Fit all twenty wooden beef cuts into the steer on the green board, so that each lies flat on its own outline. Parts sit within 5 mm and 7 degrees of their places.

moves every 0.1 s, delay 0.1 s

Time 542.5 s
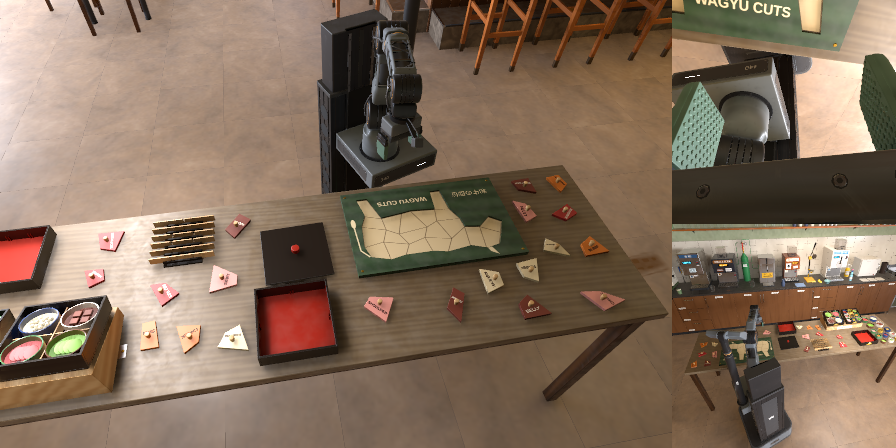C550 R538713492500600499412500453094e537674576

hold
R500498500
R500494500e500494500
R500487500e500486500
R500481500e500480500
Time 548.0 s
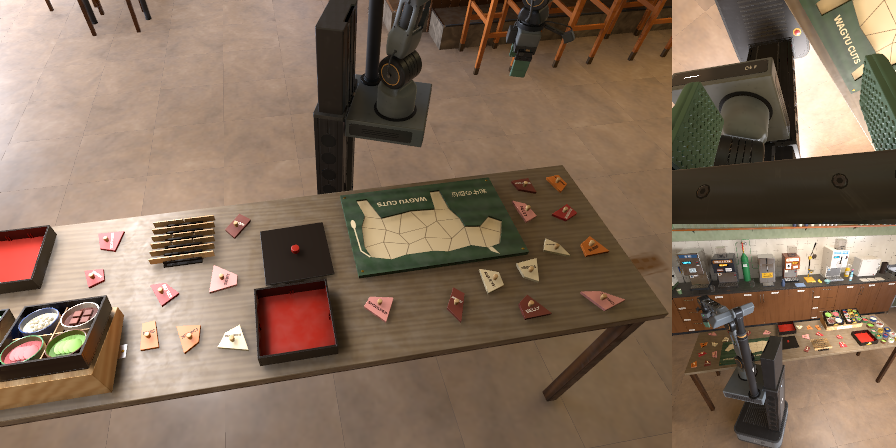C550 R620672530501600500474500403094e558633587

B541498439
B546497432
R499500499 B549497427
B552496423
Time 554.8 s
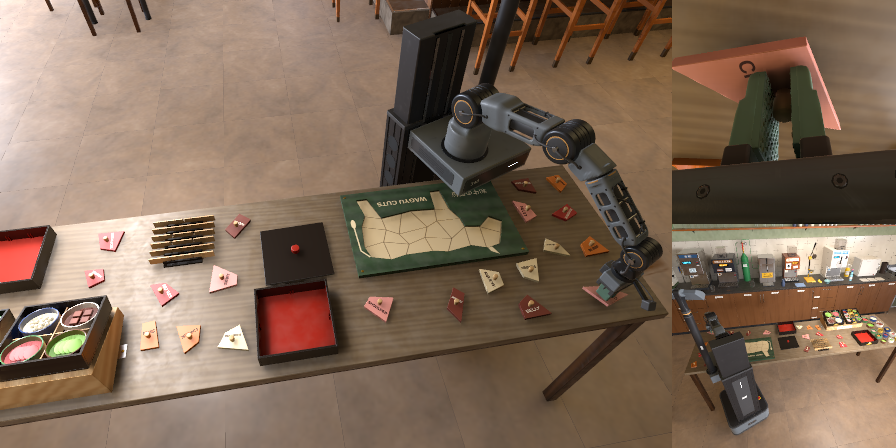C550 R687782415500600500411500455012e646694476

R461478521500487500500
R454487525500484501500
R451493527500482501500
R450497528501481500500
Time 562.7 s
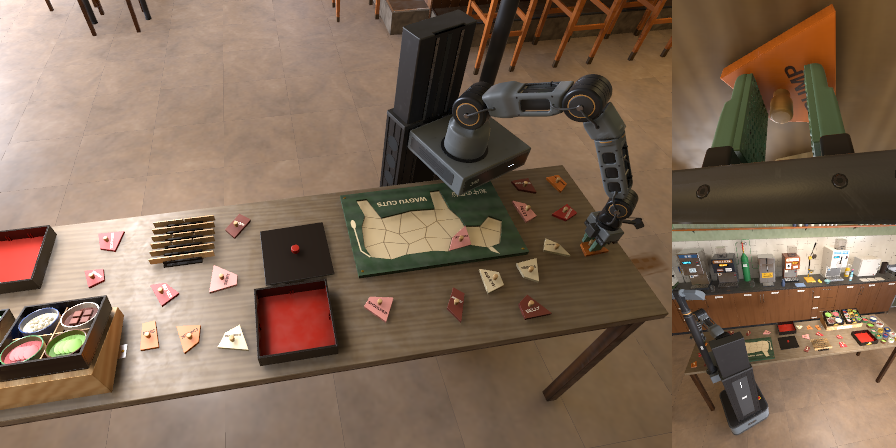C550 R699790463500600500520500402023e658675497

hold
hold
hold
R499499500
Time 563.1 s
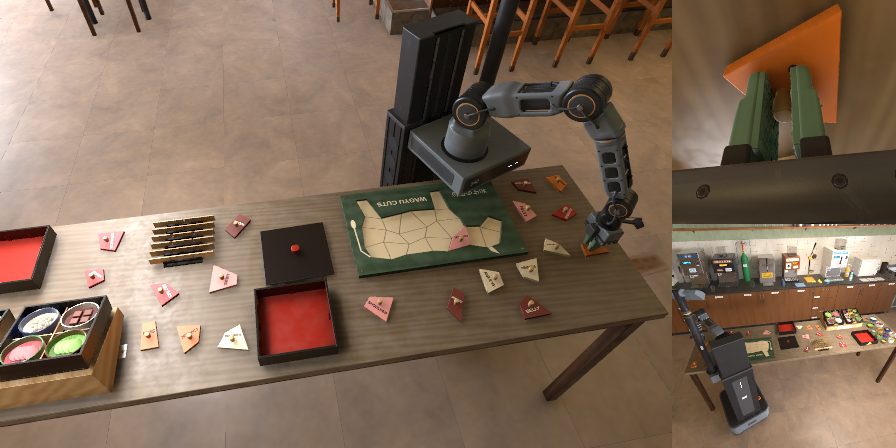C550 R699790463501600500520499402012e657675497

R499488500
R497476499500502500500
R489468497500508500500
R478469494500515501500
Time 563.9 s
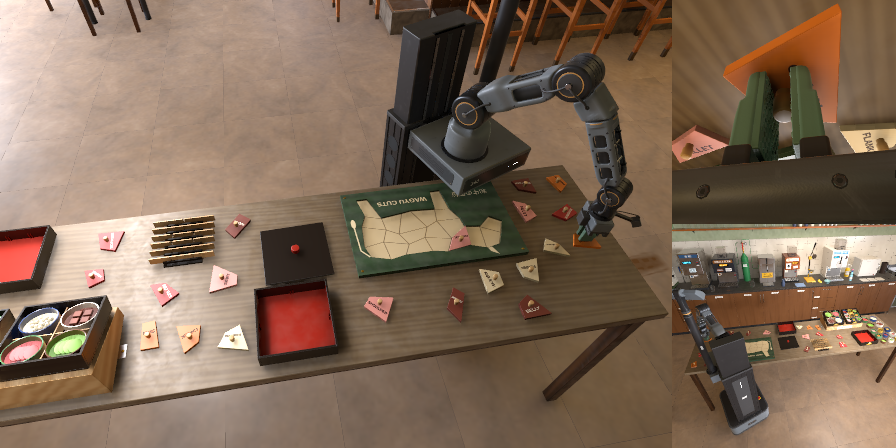C550 R683775459500600500484500401012e646661498

R452499490500532500500
R453499491500532500500
R452500492501531501500
R452500493501531501500
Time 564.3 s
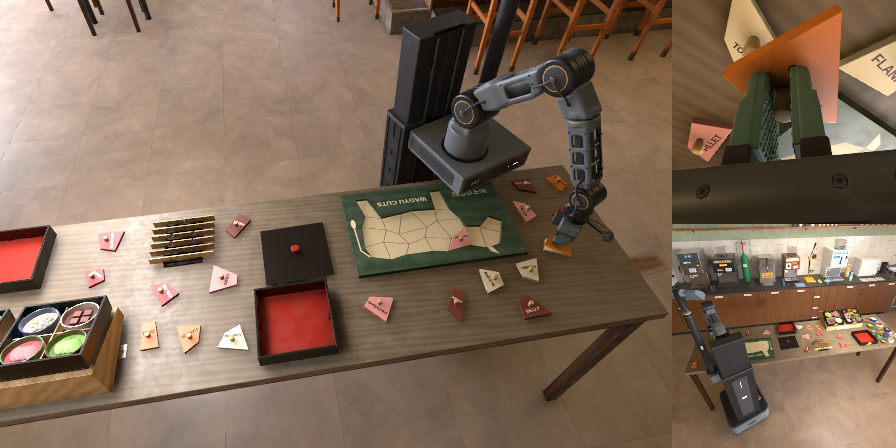C550 R663774455501600500441500419012e636655495

R452500494500531501500
R452500495499531500500
R452500495500531500500
R452500496500531501500
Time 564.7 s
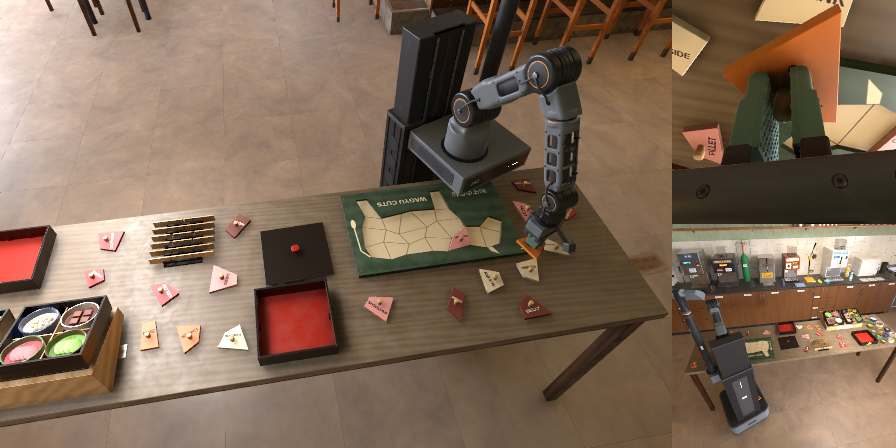C550 R642774453501600500411501454012e625652493

R452500496500531501500
R452500498500531501500
R451500498500532500500
R451500499500531500500
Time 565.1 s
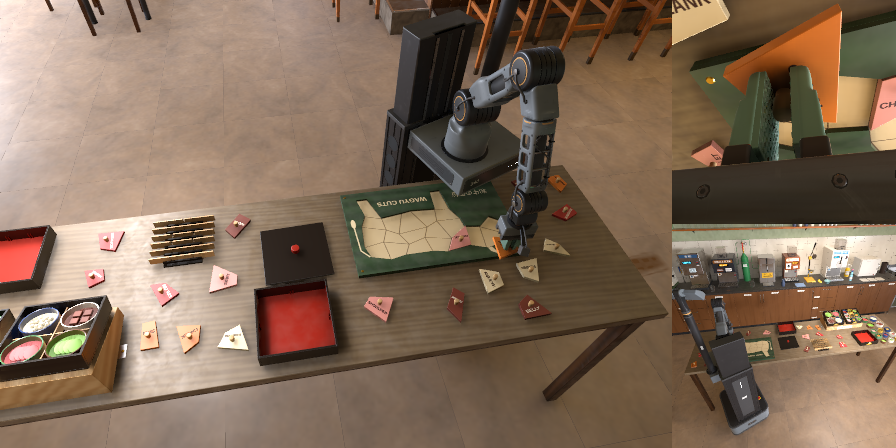C550 R621774452500600500400500499012e614650491

R452500500500531501500
R452500501500531501500
R452500501500531501500
R452500502500531500500
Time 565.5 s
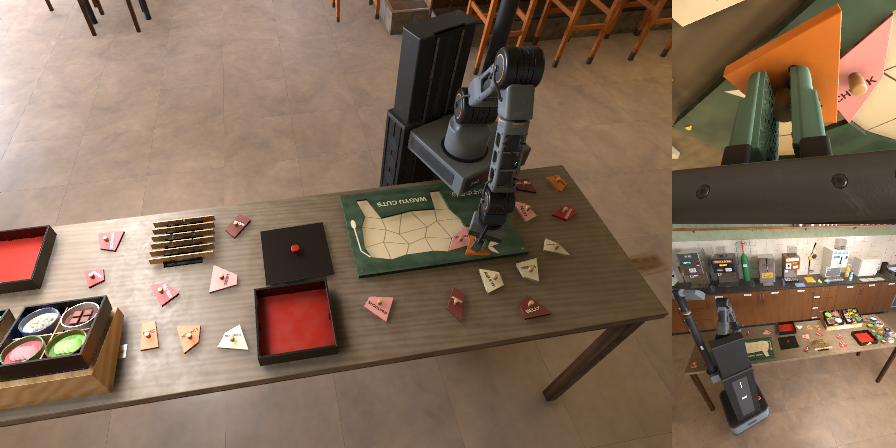C550 R601774452501600500410501544012e603649491

R451500502500531500500
R451500503500531501500
R452500504501532501500
R452500505501531501500
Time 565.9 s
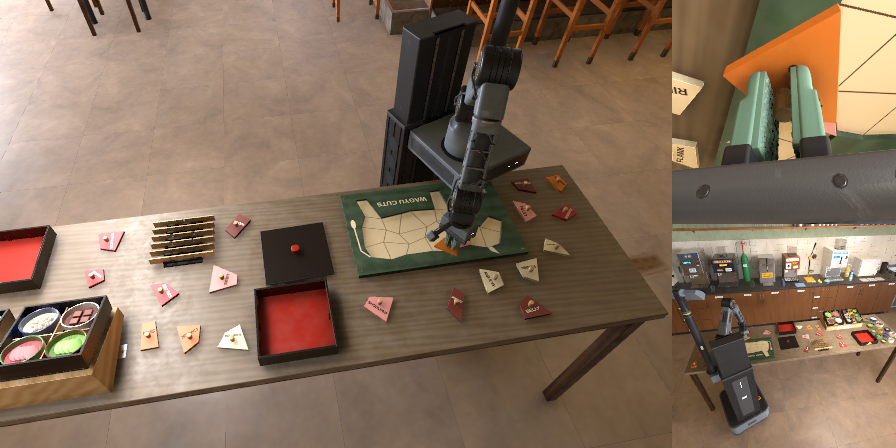C550 R580774453501600500440501580012e591650492

R452500505500531501500
R452500506500531500500
R453502507500530500500
R454506507500528501500
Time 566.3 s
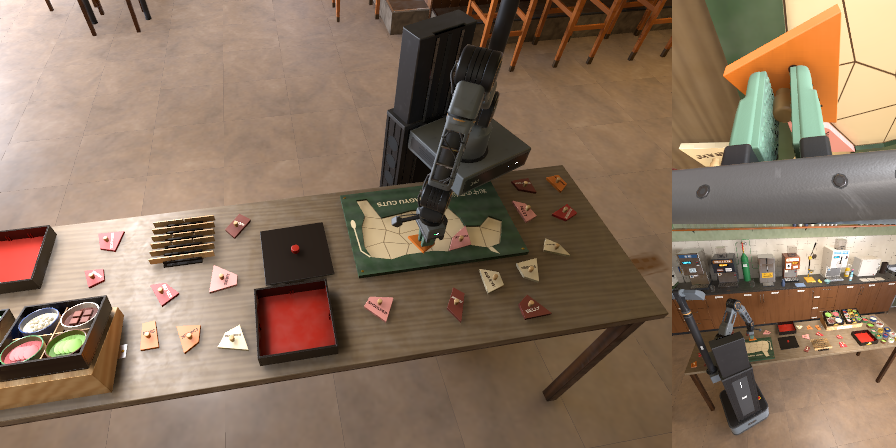C550 R559775456501600500482500598012e580651494

R460514507500522501500
R468519506500515500500
R482520503500507500500
R493516501500502501500
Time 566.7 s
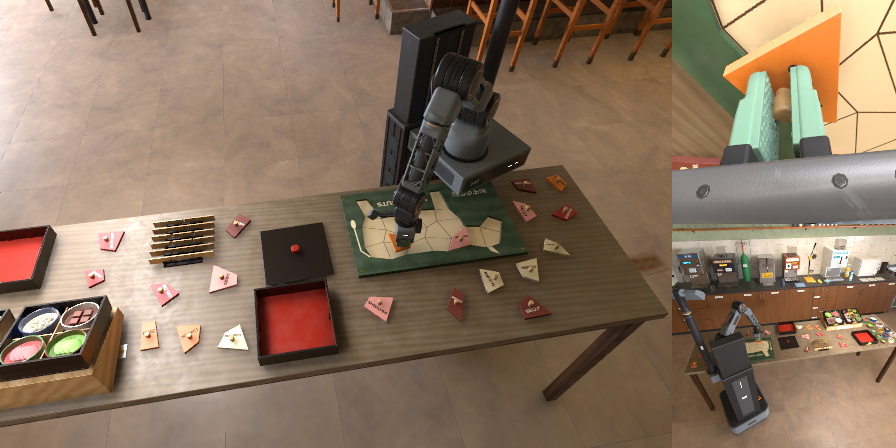C550 R543781459501600500511500599012e569657494

R499510500
hold
R501500499500500500500
R501499500
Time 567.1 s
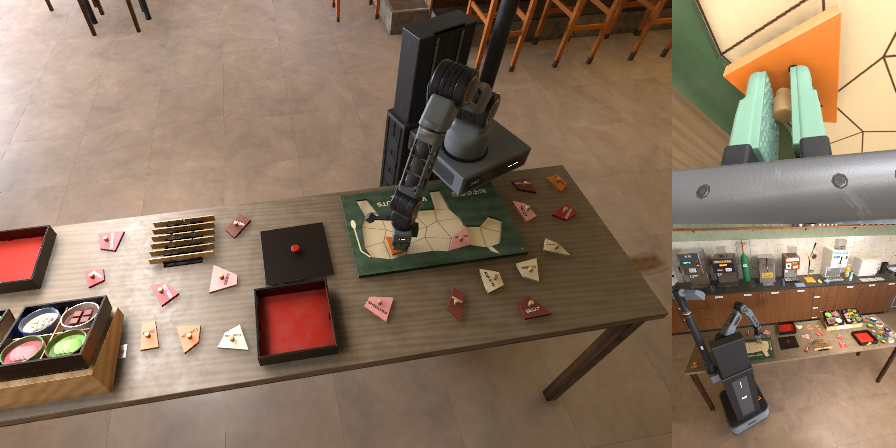C550 R542784459500600500512500599012e567660492

R500500500
R498502499500499500500
R498503497500497500500
R498504497
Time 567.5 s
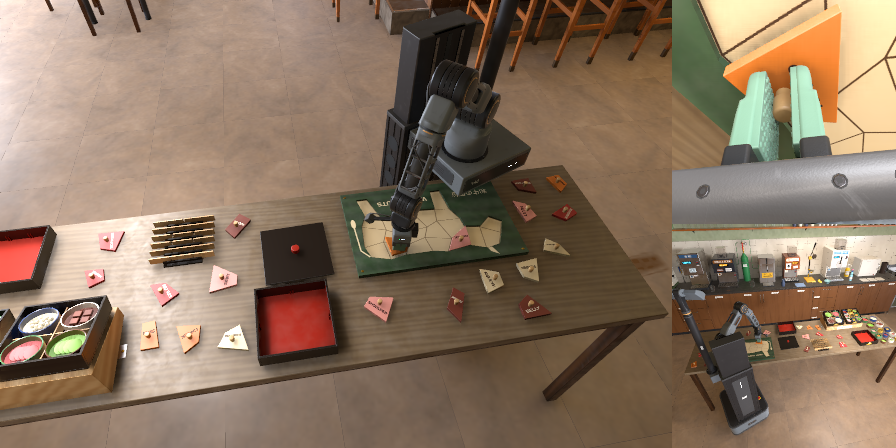C550 R542785459500600500511500599012e567660492

R499505499
R500505500
R500503500
R500502499
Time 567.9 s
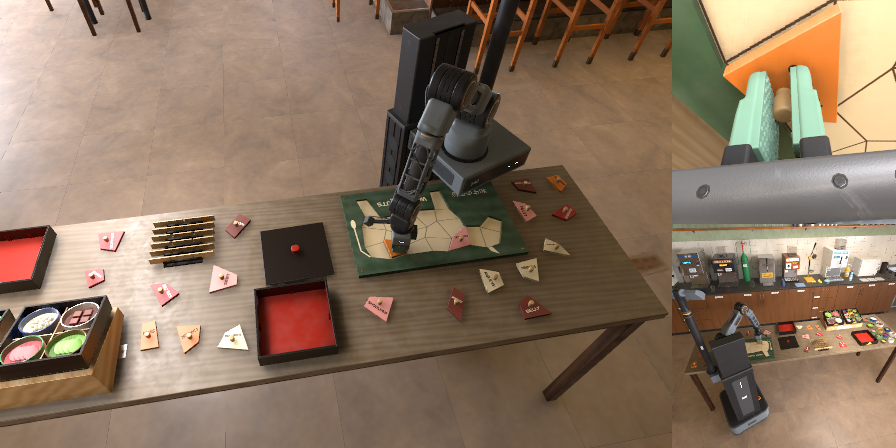C550 R542787458500600500509500600012e566662491

R500503499
R501503499
R501501499
hold
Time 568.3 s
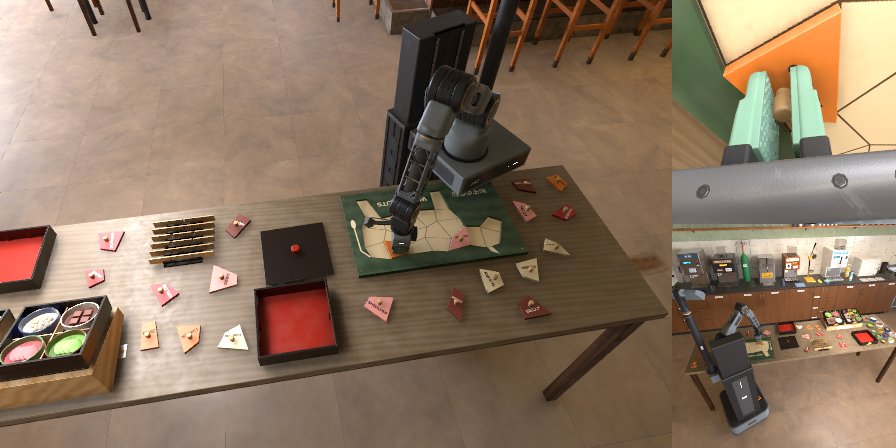C550 R542788458500600500509500600012e566663490

hold
hold
R500500500500500500510
R500500500500500500509
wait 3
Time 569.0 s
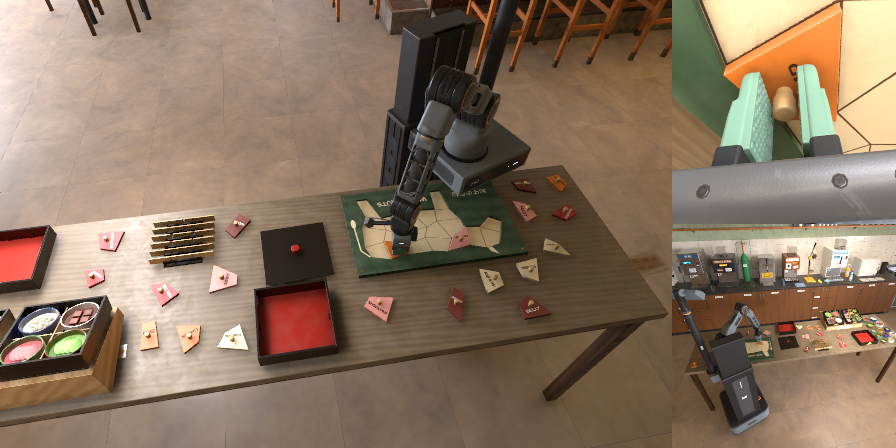C550 R542788458500600500509500600022e566663490

hold
R500495500500500500511
R500485500
R505478495
R513479486
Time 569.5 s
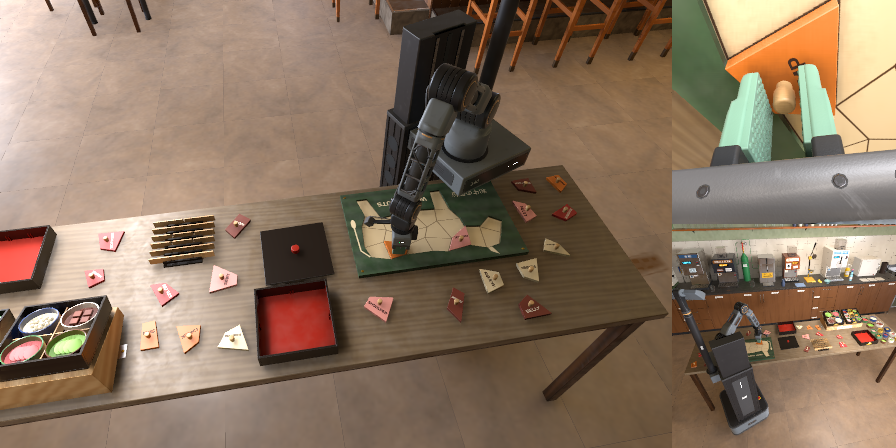C550 R542785458500600500509500600024e567661491

R522485474
R529490465
R534494461
R536498460500501500500
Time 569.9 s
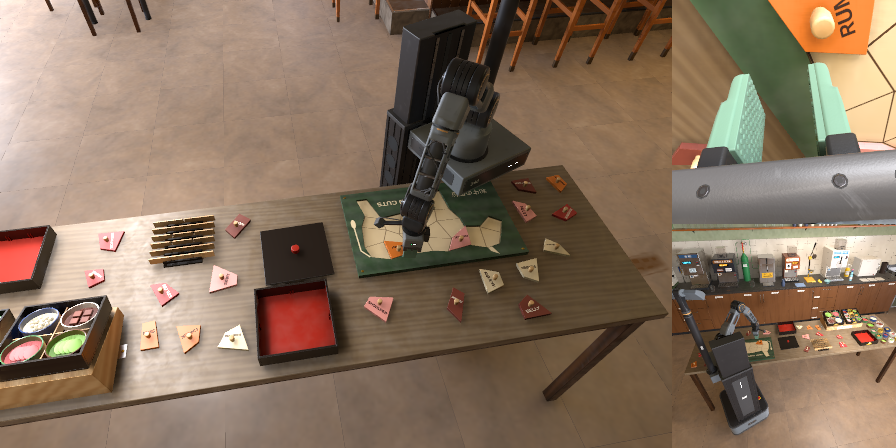C550 R550778448500600500509500600032e574658489

R536500459
R535500459
R535500459
R535502459500501500500
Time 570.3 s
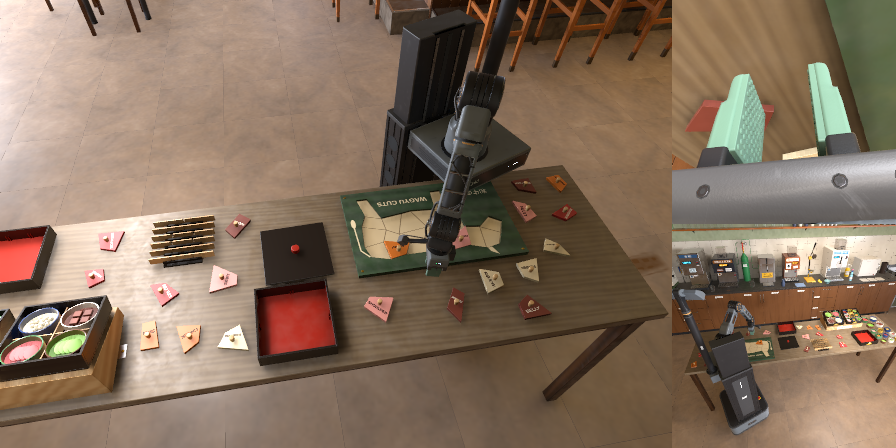C550 R566777431500600500510500599032e583662482

R533505462
R529508467
R521511476
R512513486
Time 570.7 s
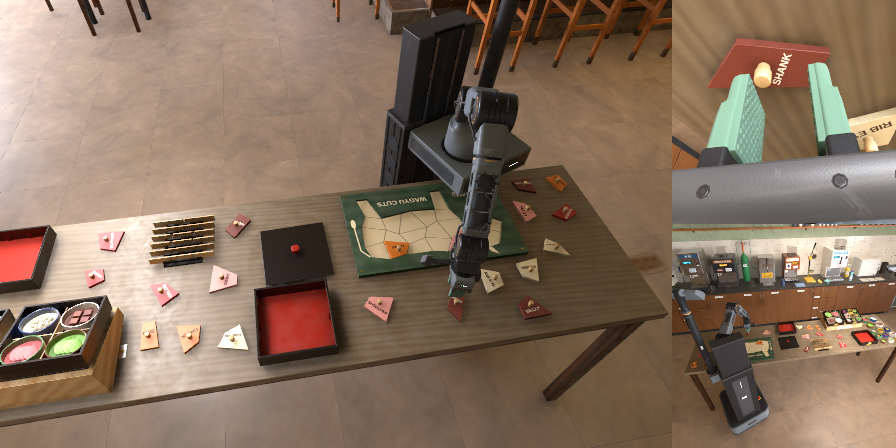C550 R580779415499600501511499599032e591670474

R505511494
hold
hold
hold
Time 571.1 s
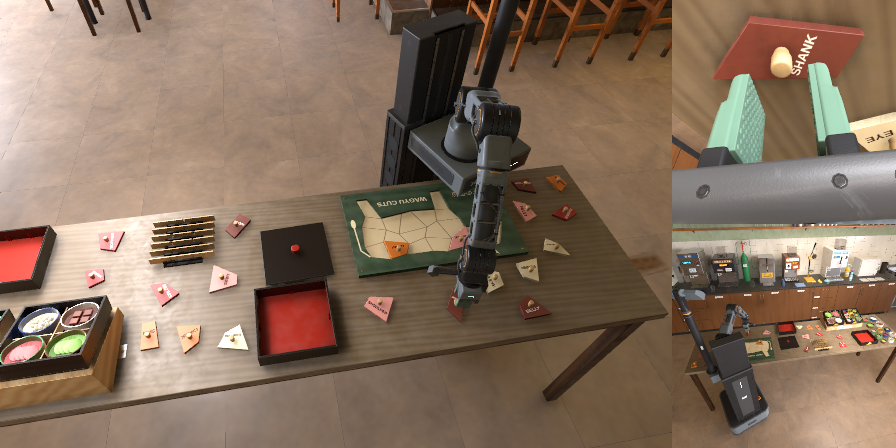C550 R583783411500600500511500599032e592675471

hold
R496507500
R492513501500500500490
R492516501
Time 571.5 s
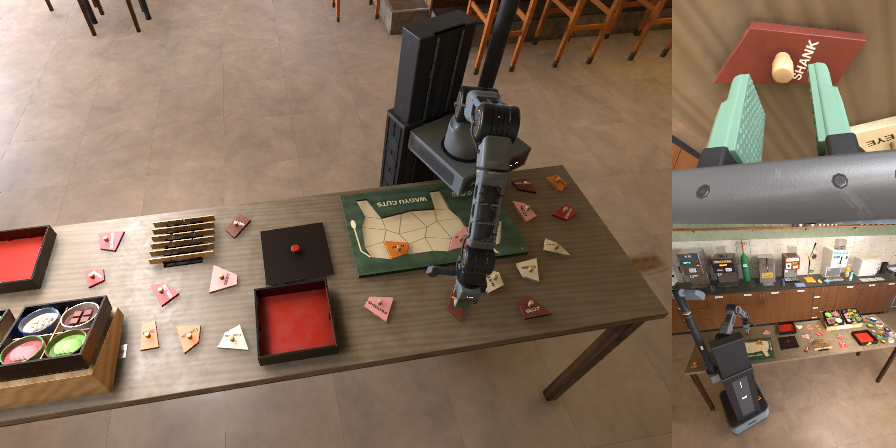C550 R582785411500600500511500599032e592675471

R495514501
R498510501
R499507500
hold
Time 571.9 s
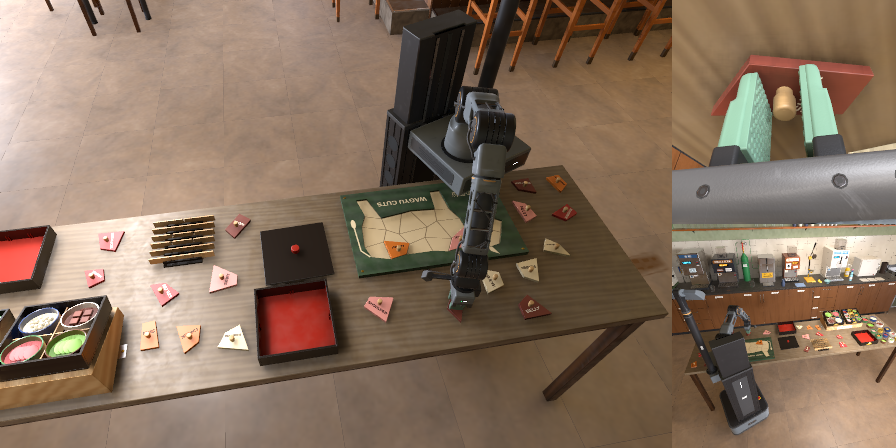C550 R580790411500600500511500599022e590679469

hold
hold
R500502500500500500478
hold
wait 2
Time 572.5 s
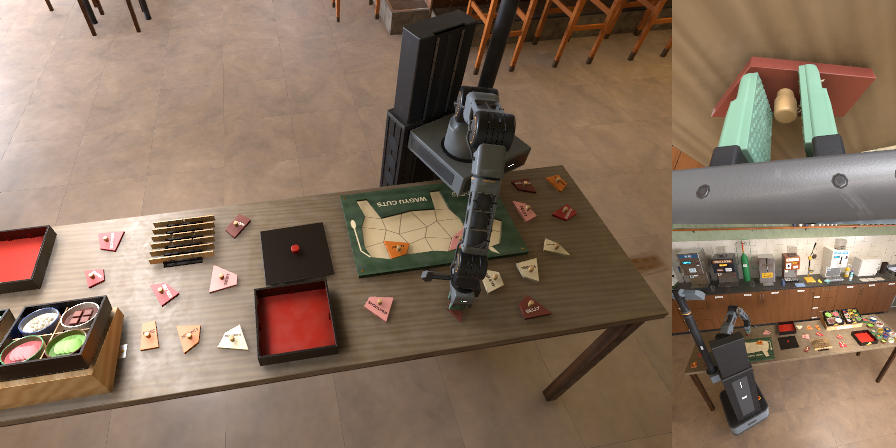C550 R580790411500600500511500599018e590680469

hold
hold
R501495501
R500483501
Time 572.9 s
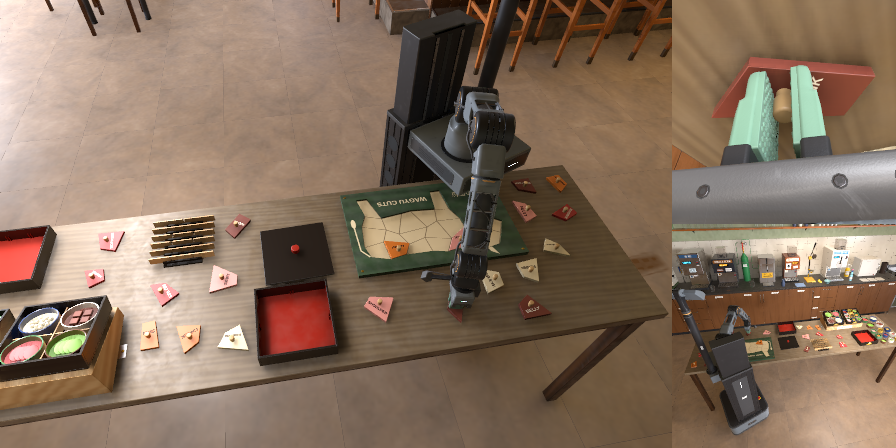C550 R580790411500600500511500599012e590680469

R497472505
R491467514500498500500
R483470526500496500500
R475478537500494500500
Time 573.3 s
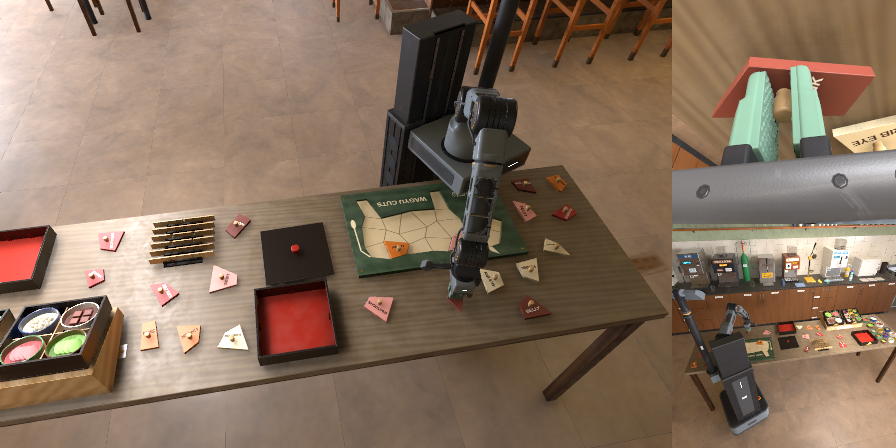C550 R577779415500600499509501600012e590672473

R471487544501493500500
R469494546501491500500
R469498547501489500500
R469500548500487500500
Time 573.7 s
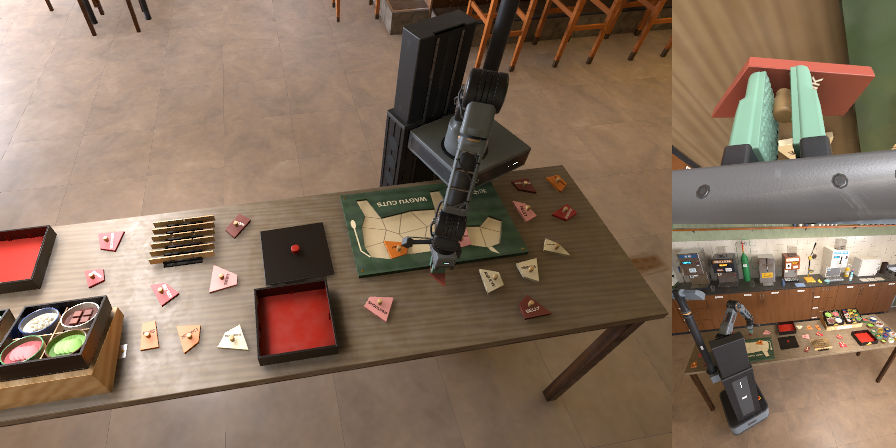C550 R565774433500600500497500600012e584660483

R469500547500485500500
R469500547500484500500
R468500547501483500500
R468500547501482500500
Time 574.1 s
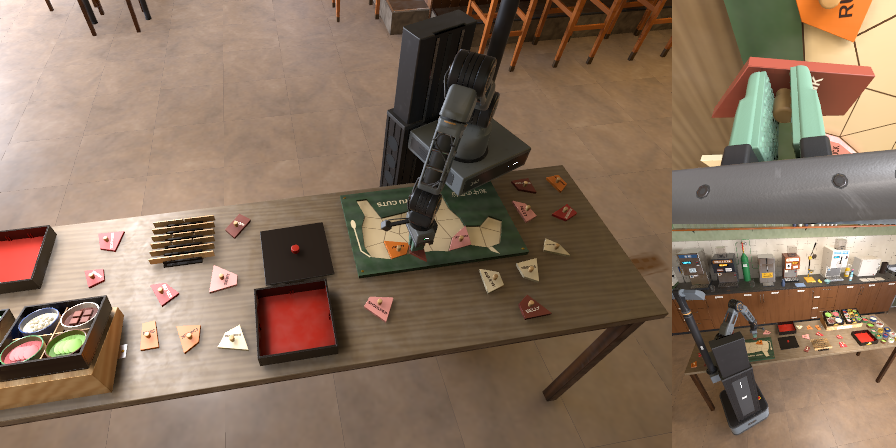C550 R552774454500600499476501597012e577654493

R469500546501483500500
R469500546500485500500
R469500547500486500500
R468500547500488500500
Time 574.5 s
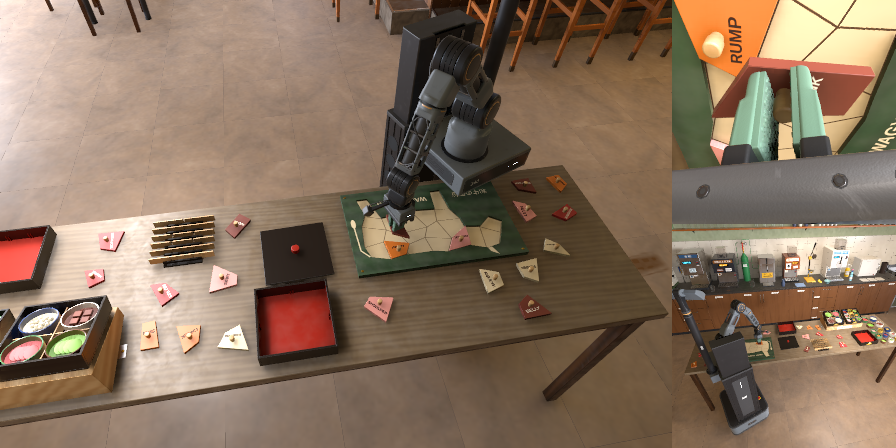C550 R539774474501600499453501588012e569651503

R468501547501490501500
R469504546501492501500
R471509542500494500500
R475516535500496500500
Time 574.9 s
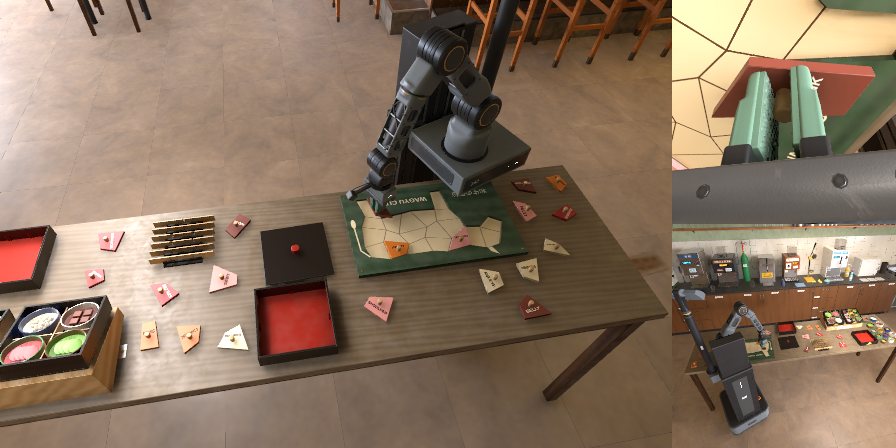C550 R526775494500600500441500581012e561650513

R483520524
R492520511501499501500
R497514503
R499507500
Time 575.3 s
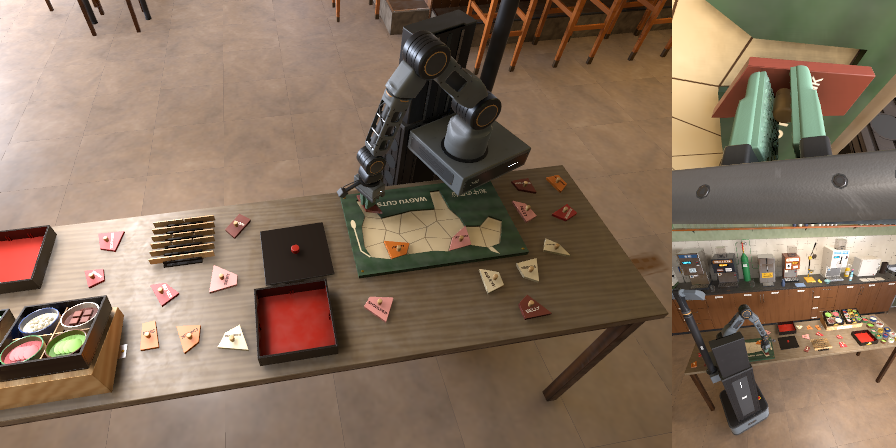C550 R520783502500600500439500579012e552655517

hold
hold
hold
R500500499501500501500
R499502499503501505500
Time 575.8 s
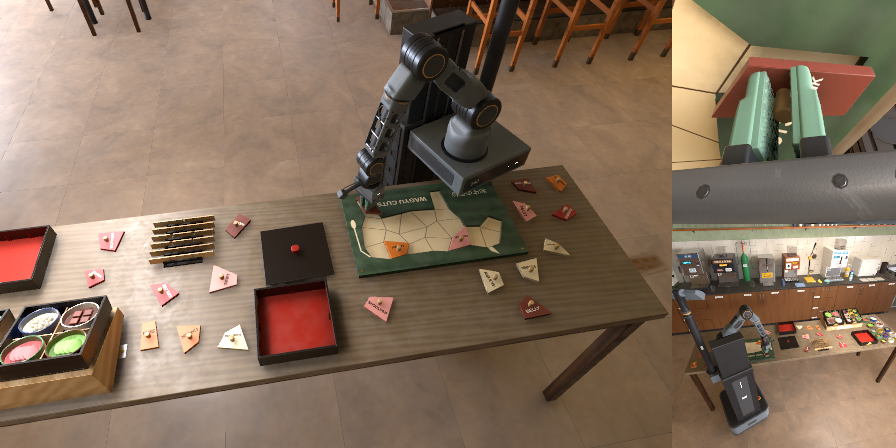C550 R520784502500600500439500579012e551657516

R499503498503502506500
R500504499
R501504499
R503502498
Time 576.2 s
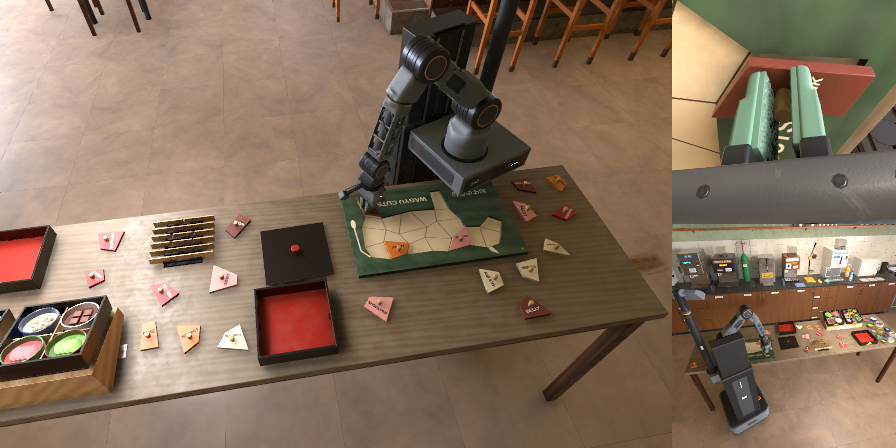C550 R520785502494600504441494580012e552657515

R503502498499500499500
R502503499497500496500
R500504500496500495500
R499503500
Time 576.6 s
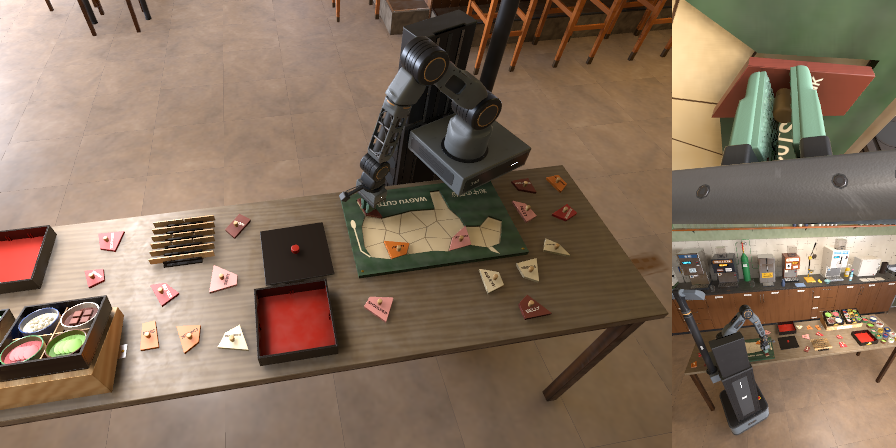C550 R521786501496600502440497580012e551658514

R499502501499500499500
R499502502
R498502503
hold
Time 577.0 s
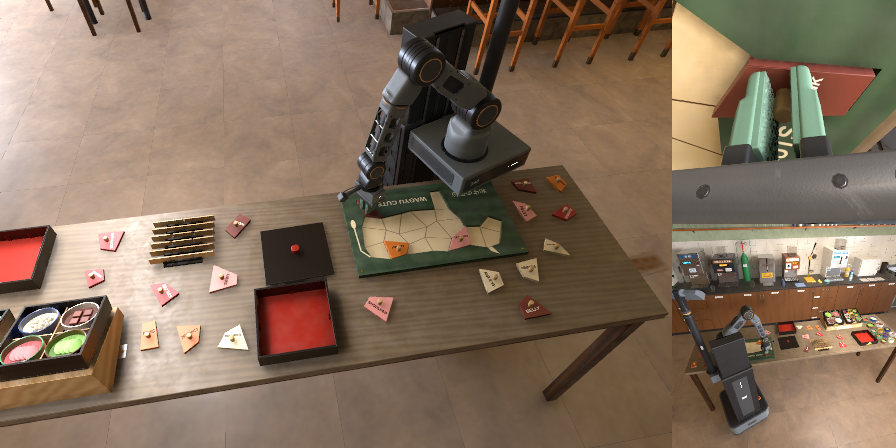C550 R520787502499600499440500580012e549659515

R500501501
hold
R500500500
hold
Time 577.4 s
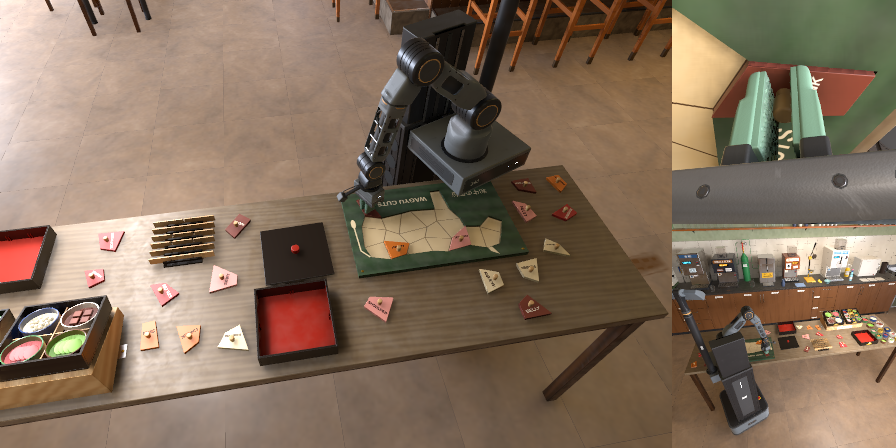C550 R520788502499600499440500580012e549659516

R500499500
R500498500500500500510
R500499500500500500508
hold
R500500500
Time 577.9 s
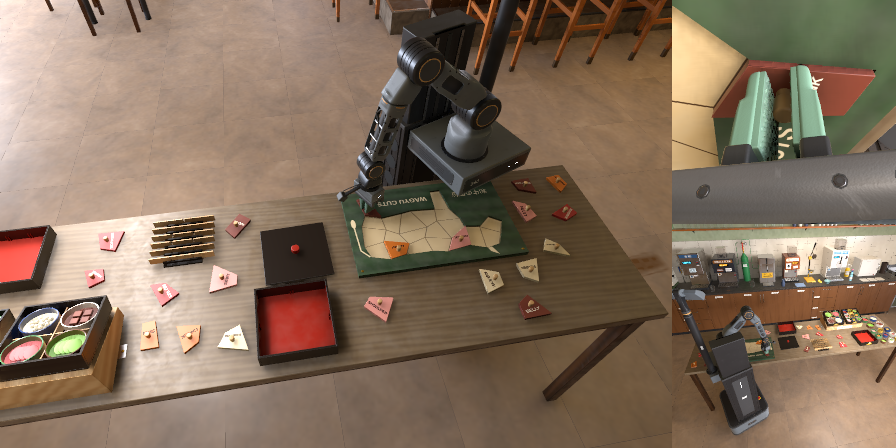C550 R520788502499600499440500580012e549659516

hold
hold
R500498500500500500511
R500489500
R502481497
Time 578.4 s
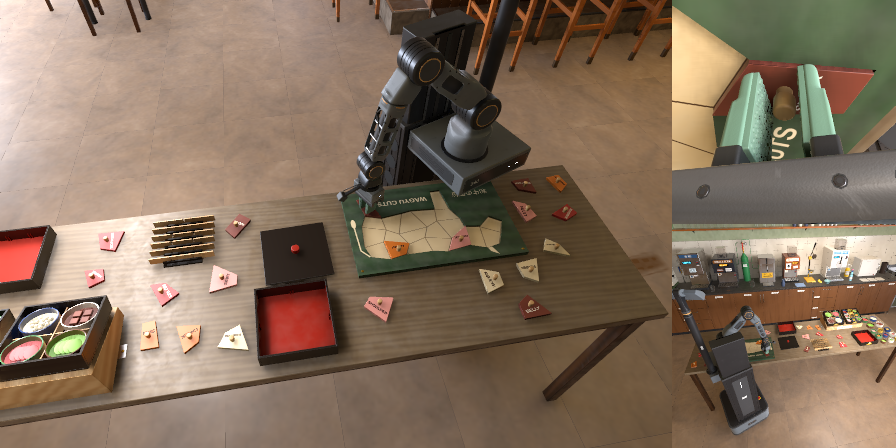C550 R520787502499600499440500580020e549659516

R507479486
R513482473
R522487459
R531493450
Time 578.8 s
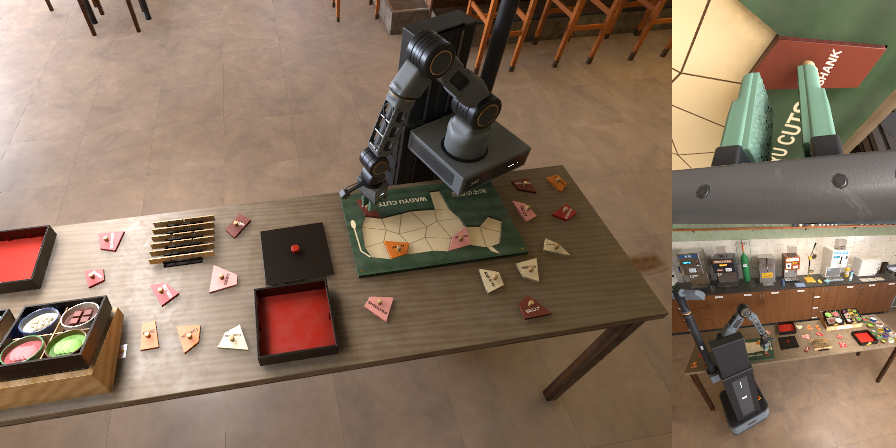C550 R522779496499600499440500580022e556653515

R538497447500501500500
R543499448
R547500452500502499500
R550500456
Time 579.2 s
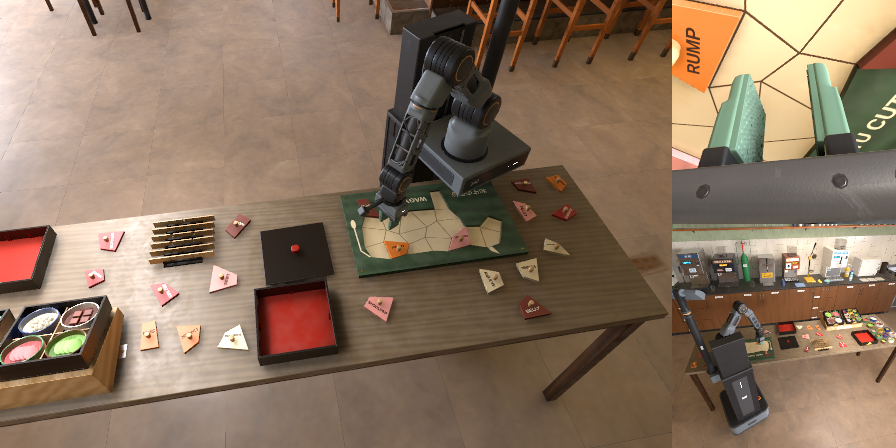C550 R538777475499600500441500581031e566652503

R554500460500502500500
R557500464
R560501468499502499500
R562501473499502499500
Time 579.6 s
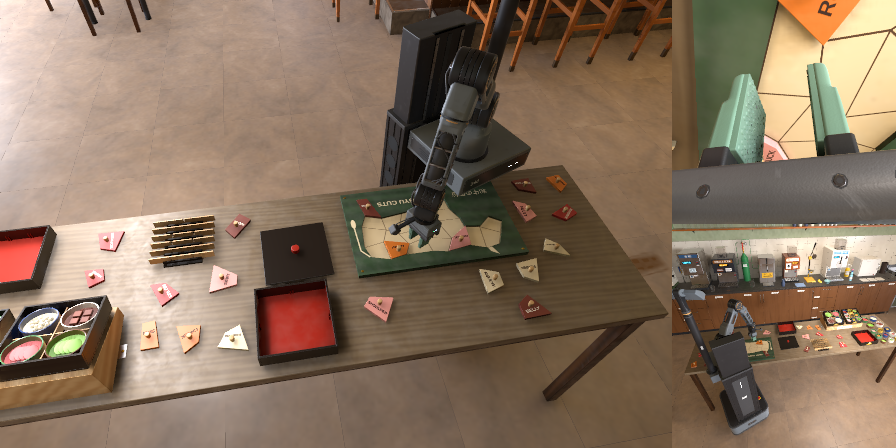C550 R560777457499600500443499582031e579653493

R563500478500503499500
R565500483500503499500
R566500488500503499500
R567500492500503500500
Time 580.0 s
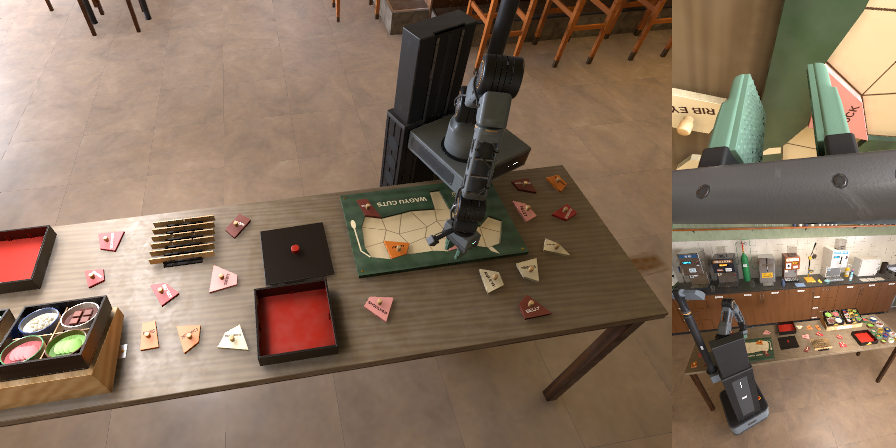C550 R587777447499600500446500584031e594653488

R568500497500503500500
R568501503499503499500
R567501509499503499500
R566500513500503499500
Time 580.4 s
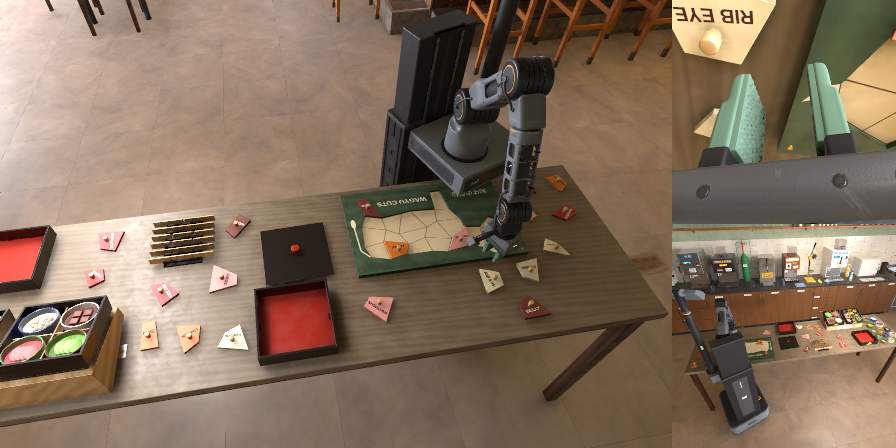C550 R615777446499600500450500586031e610653487

R565500518500503499500
R563500523500503499500
R561500528500503499500
R559500531
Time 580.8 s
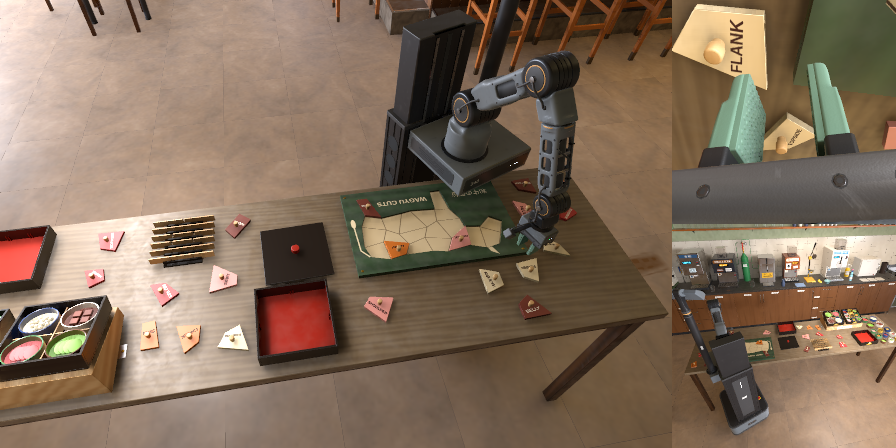C550 R643777453499600499453500589031e626654491

R557501536501502499500
R554501540501502500500
R551500544500502500500
R547500548
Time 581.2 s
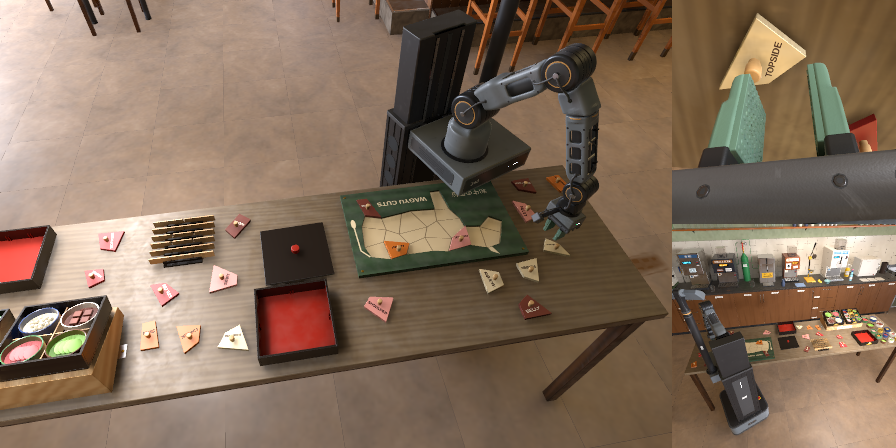C550 R667777468499600500456500590031e639654500

R542501550500501499500
R537503549
R529507543501501499500
R521510535
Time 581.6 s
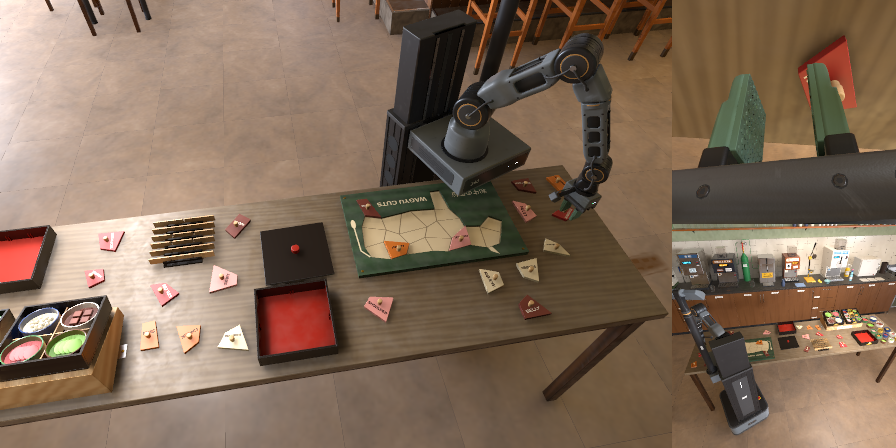C550 R686777488500600499457501591031e649654511

R512513521
R506513510
R502508504
R500503501
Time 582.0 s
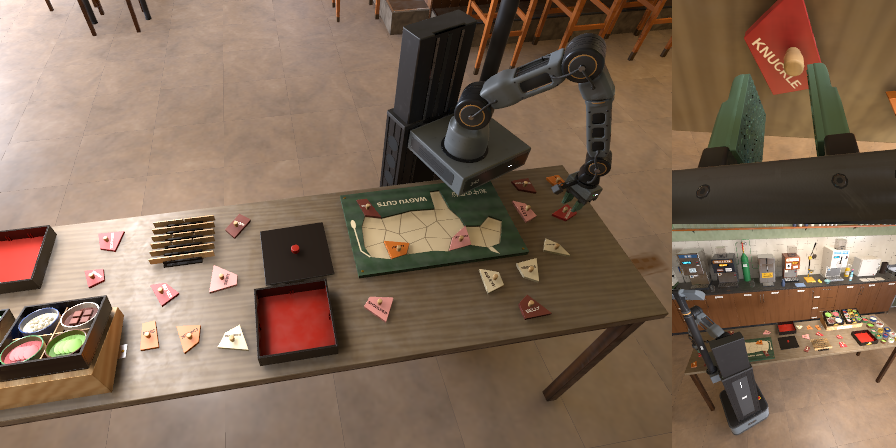C550 R692782498500600500458500591031e655658516

hold
hold
R495503501
R491507502500501500490
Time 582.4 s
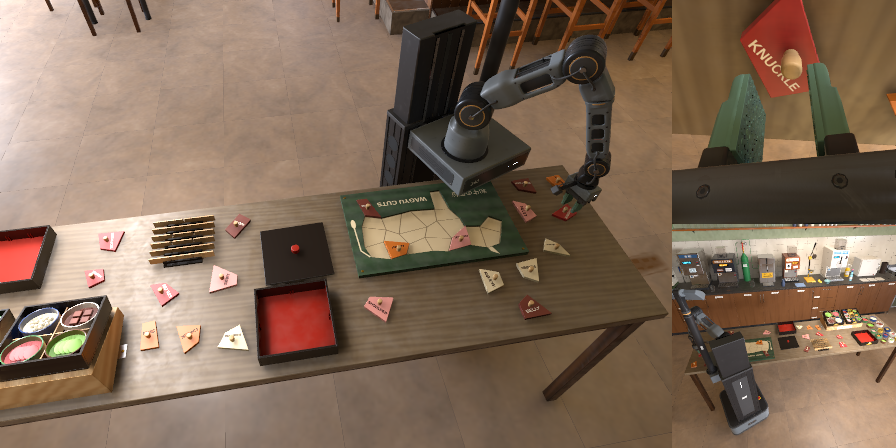C550 R692783499500600500458500591031e656658515

R493514501
R498519500
R499516500
R500509500500500500471
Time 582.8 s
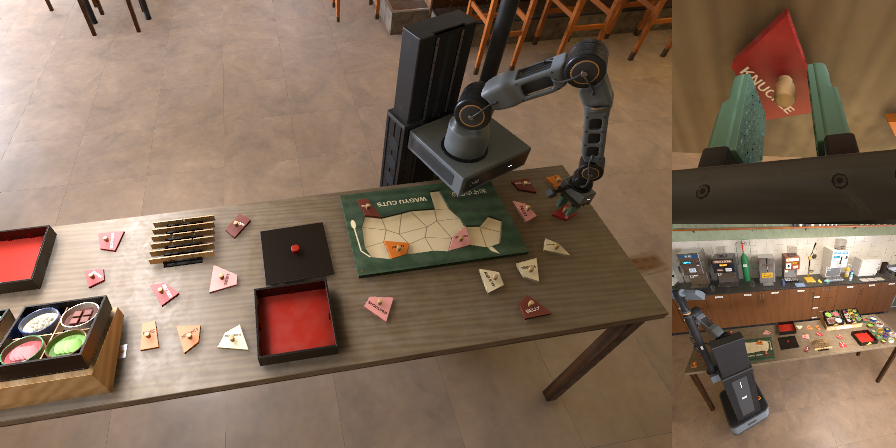C550 R690788499500600500459500591029e658661514

R500503500
hold
hold
R500499500
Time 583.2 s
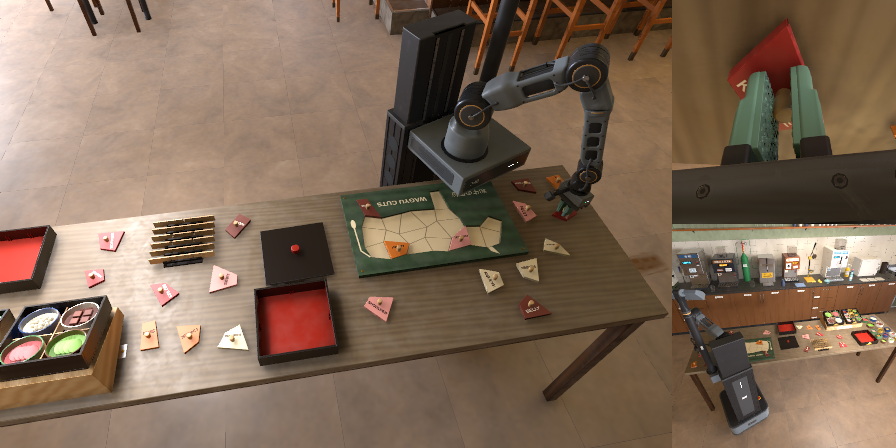C550 R690791499500600500459500591012e659663514

R500489500500499500500
R499477498500498500500
R495469490500495500500
R489468480500490500500
